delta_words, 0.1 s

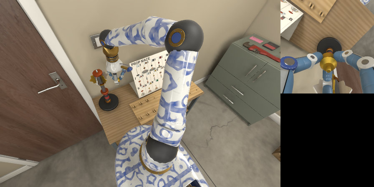R -134 539 488, 0 100 0, -81 0 -58, 24, tips 0 -18 146, 18 11 146, -18 11 146. Base. Head -29 54. Camera 867, 0 81 58, 100 0 0

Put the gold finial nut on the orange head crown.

R left 21 up 31 away 6 ccw 18 close 14t500518491i476487487m521488487 B500500500 E500500
